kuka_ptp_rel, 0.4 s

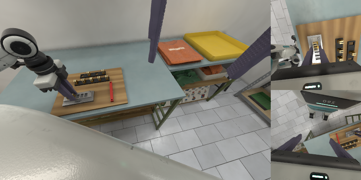R joints 143 17 -94 94 -39 98 -101, 303 -28 333, 0 0 -100, 0 100 0, 128. L joints -34 76 44 132 88 -104 -26, 283 402 52, 0 0 -100, 86 51 0, 26. Torso joints 269. Base. Camera 141 23 430, 58 19 -79, 31 -95 0

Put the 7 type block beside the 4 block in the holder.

R: PTP_REL {A1 0.01, A2 0.04, A3 0.01, A4 0.05, A5 0.00, A6 -0.01, A7 0.01}
L: PTP_REL {A1 1.23, A2 0.69, A3 1.28, A4 -0.14, A5 2.01, A6 -1.67, A7 0.52}
L: GRIP(36.1)
